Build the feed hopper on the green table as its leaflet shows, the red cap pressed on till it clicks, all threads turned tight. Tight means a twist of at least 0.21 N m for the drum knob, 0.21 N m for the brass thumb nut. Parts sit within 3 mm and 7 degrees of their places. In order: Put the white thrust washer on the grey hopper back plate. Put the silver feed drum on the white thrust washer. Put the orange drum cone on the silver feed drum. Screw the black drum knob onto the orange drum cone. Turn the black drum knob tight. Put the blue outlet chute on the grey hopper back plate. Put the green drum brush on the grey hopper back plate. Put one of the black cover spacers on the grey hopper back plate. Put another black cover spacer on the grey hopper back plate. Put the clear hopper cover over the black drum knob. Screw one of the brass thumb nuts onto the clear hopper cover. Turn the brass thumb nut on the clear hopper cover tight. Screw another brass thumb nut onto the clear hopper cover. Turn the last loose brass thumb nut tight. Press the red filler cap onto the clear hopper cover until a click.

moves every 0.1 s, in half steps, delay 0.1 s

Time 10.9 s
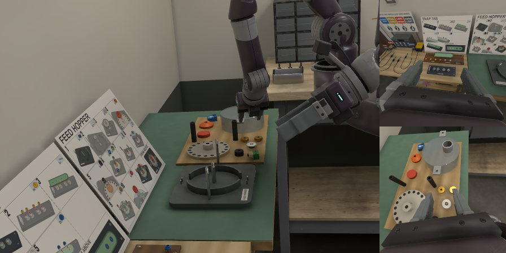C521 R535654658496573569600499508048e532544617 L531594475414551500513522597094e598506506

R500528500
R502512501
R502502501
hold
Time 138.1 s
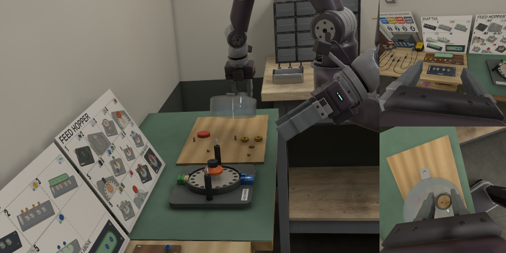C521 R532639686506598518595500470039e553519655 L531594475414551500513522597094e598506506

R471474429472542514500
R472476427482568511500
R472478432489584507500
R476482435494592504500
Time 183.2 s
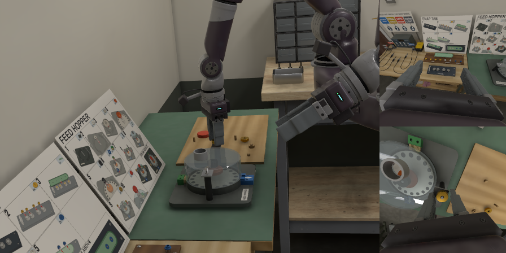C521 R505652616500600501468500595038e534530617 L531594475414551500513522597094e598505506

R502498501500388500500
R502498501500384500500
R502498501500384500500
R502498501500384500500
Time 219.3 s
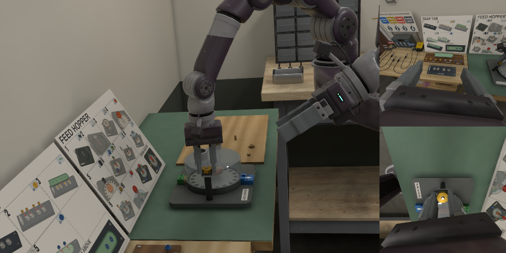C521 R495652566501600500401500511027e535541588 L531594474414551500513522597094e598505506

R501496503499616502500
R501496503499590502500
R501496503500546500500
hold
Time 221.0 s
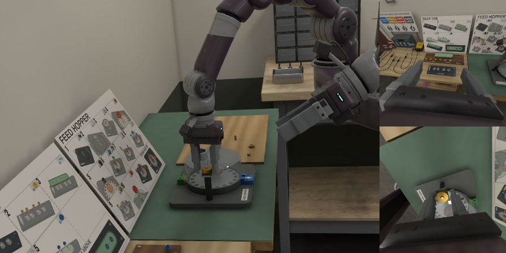C521 R495652566500600500401500511038e535541588 L531594475414551500513522597094e598505506

R502498501500384500500
R503498503500384500500
R501498503500384500500
R501498503500384500500
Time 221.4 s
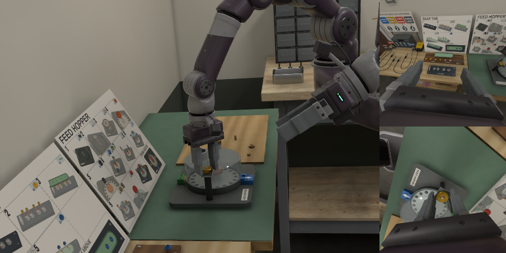C521 R495651566500600500426500433038e535540588 L531594475414551500513522597094e598505506

R501500503500386500500
R501498503500384500500
R502498501500384500500
R502498501502384501500
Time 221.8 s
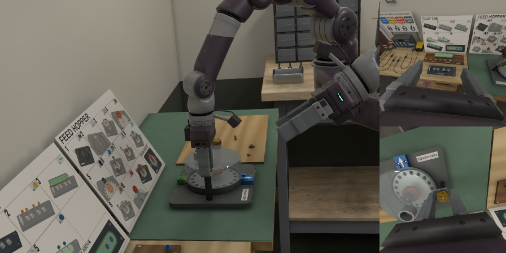C521 R495651566500600500500500400038e535541588 L531594475414551500513522597094e598505506

R503498503502386501500
R501498503500386500500
R501498503500386500500
R501500503500384500500
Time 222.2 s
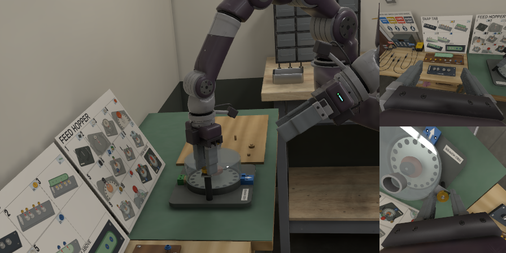C521 R495651566500600500566500425038e535540588 L531594475414551500513522597094e598505506

R501498503500384500500
R501498503500384500500
R502498501502384501500
R502498501502384501500
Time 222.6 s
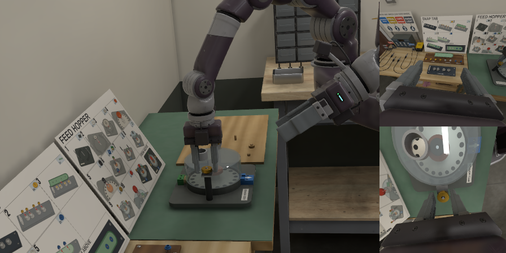C521 R495651566500600500600500510038e535541588 L531594475414551500513522597094e598505506

R502498501500386500500
R501498503500386500500
R501498503499384502500
R501498503499384502500
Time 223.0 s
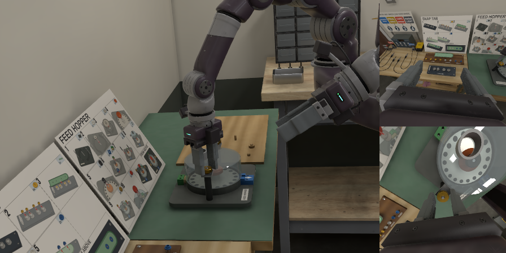C521 R495651566500600501560499580038e535541588 L531594475414551500513522597094e598505506

R501498503500384500500
R501498503500386500500
R501498503500410500500
R501498503500454500500
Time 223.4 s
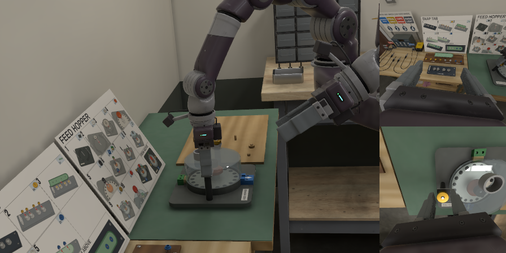C521 R495651566500600500482500598038e535540588 L531594475414551500513522597094e598505506

hold
hold
R502500501500500500463
hold
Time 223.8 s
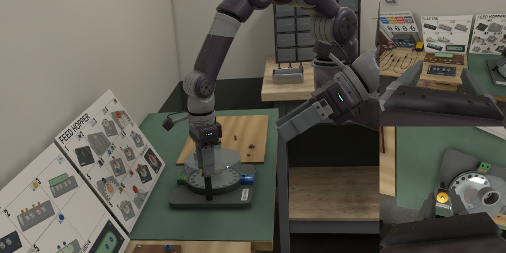C521 R495651566500600500471500596038e535541588 L531594475414551500513522597094e598505506

R501498503
hold
R501498503500526500500
R501498503500570500500
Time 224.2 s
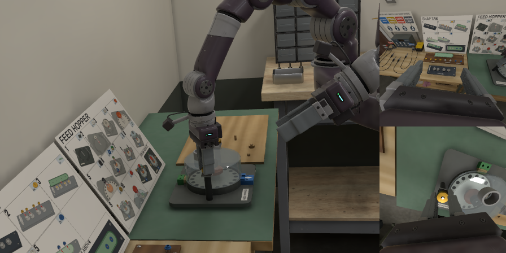C521 R495652566500600500472500596027e535541588 L531594474414551500513522597094e598505506

R501498503498602499500
R501498503497614501500
R501498503500616500500
R501498503500616500500
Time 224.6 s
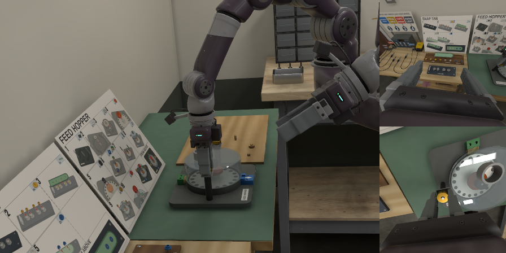C521 R495652566500600500543500590027e535541588 L531594475414551500513522597094e598505506

R502498501500616500500
R502498501500614500500
R502498501500616500500
R502498501498616499500
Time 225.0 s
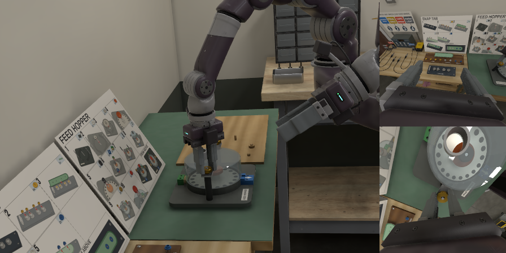C521 R495652566500600500596500529027e535541588 L531594475414551500513522597094e598505506

R500498500498616499500
R500498500500616500500
R500498500500616500500
R500498500499616502500
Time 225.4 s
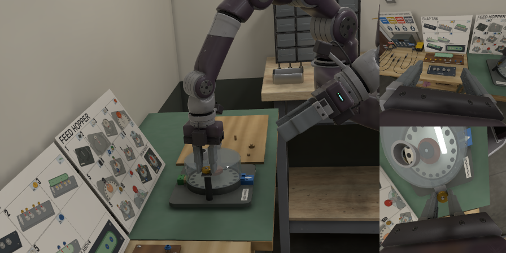C521 R496652566500600501586500449027e535541588 L531594475414551500513522597094e598505506

R500498500497616501500
R499498502497616501500
R499498502499616502500
R499496502499616502500
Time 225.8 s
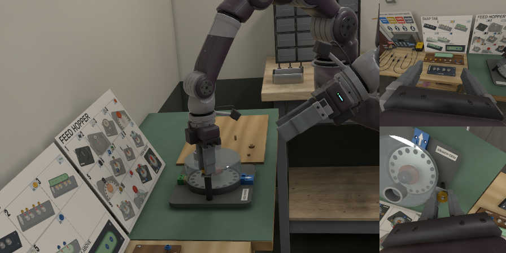C521 R496652566500600500519500402027e535541588 L531594474414551500513522597094e598505506

R499496502499614502500
R499496502497614501500
R499496502497616501500
R499496504499616502500
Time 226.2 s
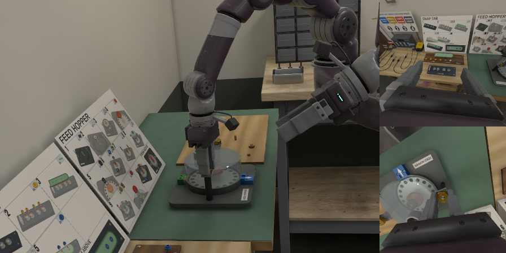C521 R496652566500600500441500420027e535541588 L531594474414551500513522597094e598505506

R499496504500616500500
R499496504500616500500
R499496504500616500500
R501496504499616502500
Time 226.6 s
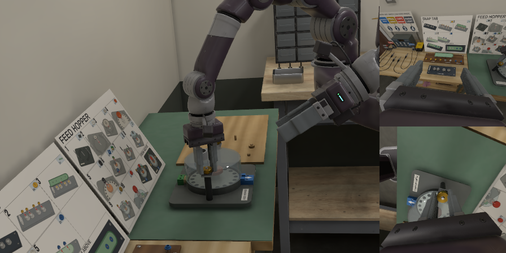C521 R496652566500600500402500480027e535541588 L531594474414551500513522597094e598505506

R501496504499616502500
R501496504500616500500
R501496504500590500500
R501496503500546500500
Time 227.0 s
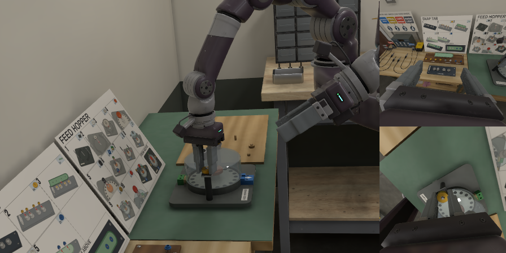C521 R495652566500600500425500566027e535541588 L531594474414551500513522597094e598505506

hold
hold
R501496503500500500500
hold
R501496503500500500511
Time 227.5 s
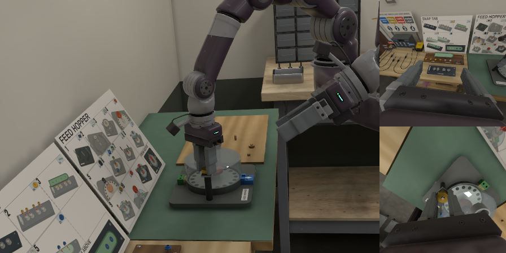C521 R495652566500600500433500574027e535541588 L531594475414551500513522597094e598505506

hold
hold
hold
R501500503500474500500
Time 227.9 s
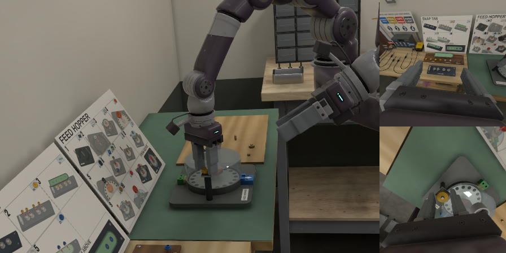C521 R495651566500600500433500575038e535541588 L531594475414551500513522597094e598505506

R501498503500430500500
R503498503500398500500
R503498503500386500500
R501498503500384500500
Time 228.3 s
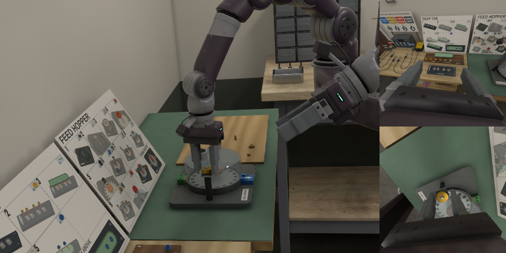C521 R495651566500600500402500521038e535541588 L531594475414551500513522597094e598505506

R501498503500384500500
R502498501500384500500
R502498501500386500500
R501498503500384500500
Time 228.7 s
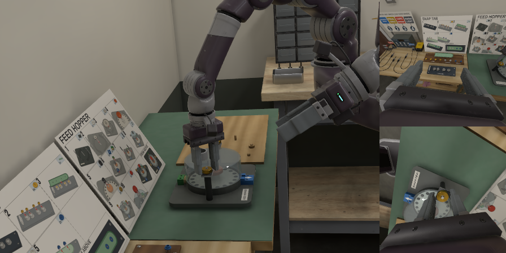C521 R495651566500600500419500441038e535541588 L531594475414551500513522597094e598505506

R501500503500384500500
R501500503500384500500
R501498503500386500500
R501498503500386500500
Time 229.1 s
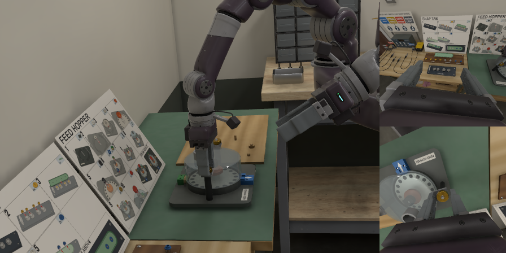C521 R495652566500600500479500402038e535541588 L531594475414551500513522597094e598505506

R501498503500384500500
R502498501502384501500
R502498501502384501500
R502498501500386500500
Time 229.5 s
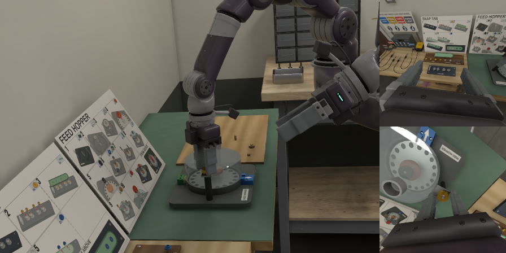C521 R495651566500600500567500425038e535541588 L531594475414551500513522597094e598505506

R501498503500386500500
R501498503500384500500
R501498503500384500500
R501498503500384500500
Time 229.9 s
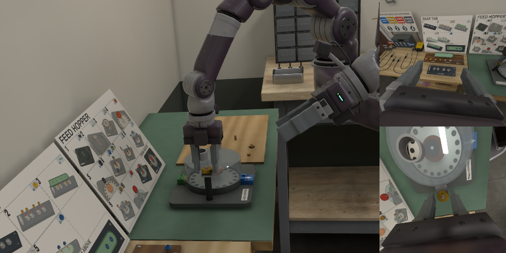C521 R495651566500600500600500499038e535541588 L531594475414551500513522597094e598505506

R501498503500384500500
R501498503500384500500
R501498503499384502500
R502498501499386502500
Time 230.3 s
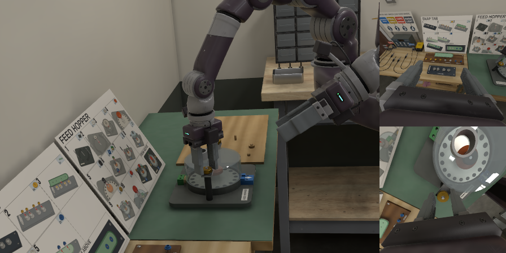C521 R495651566500600500568500574038e535541588 L531594475414551500513522597094e598505506

R502498501500386500500
R501498503500384500500
R501500503500384500500
R501500503499410502500
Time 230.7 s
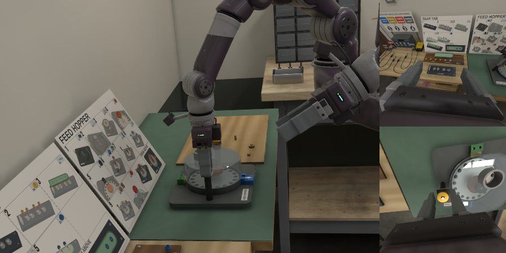C521 R495651566500600500491500600038e535541588 L531594475414551500513522597094e598505506

R501498503499454502500
R503498503500488500500
hold
R502498501500500500463
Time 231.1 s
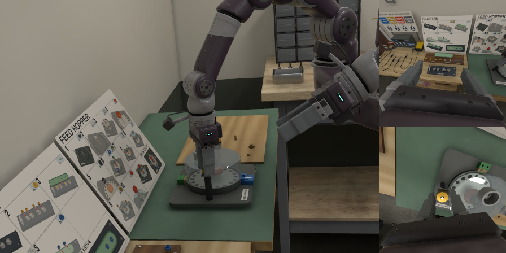C521 R495652566500600500471500596038e535541588 L531594475414551500513522597094e598505506

hold
hold
hold
R501498503500526500500
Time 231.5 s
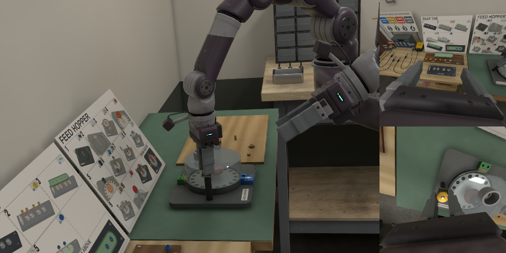C521 R495652566500600500471500596027e535541588 L531594475414551500513522597094e598505506

R501498503500570500500
R501498503500604500500
R501498503500614500500
R501498503499616502500
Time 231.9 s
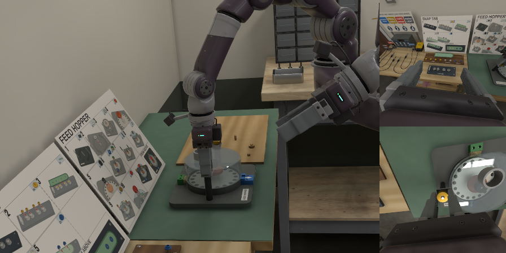C521 R495652566500600501533499594027e535541588 L531594475414551500513522597094e598505506

R501498503499616502500
R501498503498616499500
R501498503498616499500
R501498503500614500500
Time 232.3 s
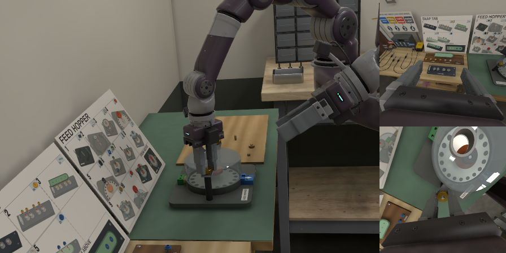C521 R495652566500600500588500548027e535541588 L531594475414551500513522597094e598505506

R501498503500614500500
R502498501500616500500
R500498500500616500500
R500498500497616501500
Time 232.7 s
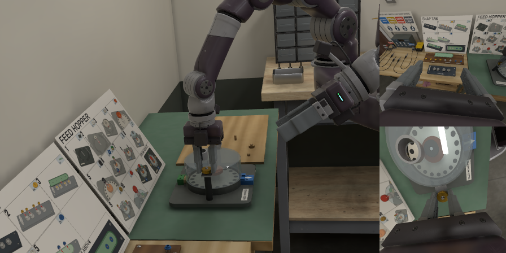C521 R496652566500600501594500467027e535541588 L531594475414551500513522597094e598505506

R499498502497616501500
R499496502498616499500
R499496502500616500500
R501498503500618500500
